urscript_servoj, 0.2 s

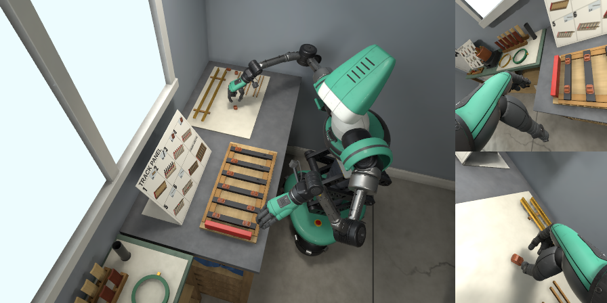R joints 90 88 -68 113 76 -63 28, 536 -387 874, -1 0 -100, 100 1 -1, 16, tips 15 25 124, 15 69 125, 7 44 74, -10 40 66, -21 39 60. L joints 65 56 -2 111 56 -113 25, 515 386 1027, 1 -1 -100, -99 -17 -1, 96, tips 15 12 123, 21 -106 124, 4 -106 125, -13 -107 122, -28 -104 102. Torso joints 135. Base. Camera 743 841 2046, -8 -60 -80, -99 13 0
servoj([1.5670, 1.5422, -1.1927, 1.9738, 1.3221, -1.0919, 0.4804]) # right
rq_move(213) # right
set_thumb([0.015, 0.025, 0.124]) # right
set_index([0.015, 0.069, 0.125]) # right
set_middle([0.007, 0.044, 0.074]) # right
set_ring([-0.010, 0.040, 0.066]) # right
set_little([-0.021, 0.039, 0.060]) # right
servoj([1.1313, 0.9770, -0.0271, 1.9337, 0.9693, -1.9742, 0.4413]) # left
rq_move(0) # left
set_thumb([0.015, 0.012, 0.123]) # left
set_index([0.021, -0.106, 0.124]) # left
set_middle([0.004, -0.106, 0.125]) # left
set_ring([-0.013, -0.107, 0.122]) # left
set_little([-0.028, -0.104, 0.102]) # left
set_torso([0.135])
set_base([0.000, 0.000, 0.0000])

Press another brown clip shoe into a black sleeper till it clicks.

servoj([1.5439, 1.4985, -1.2071, 1.9473, 1.2781, -1.1368, 0.5221]) # right
set_thumb([0.016, 0.025, 0.124]) # right
set_index([0.015, 0.068, 0.125]) # right
set_middle([0.006, 0.044, 0.074]) # right
set_little([-0.021, 0.039, 0.059]) # right
set_base([0.000, 0.000, 0.0002])
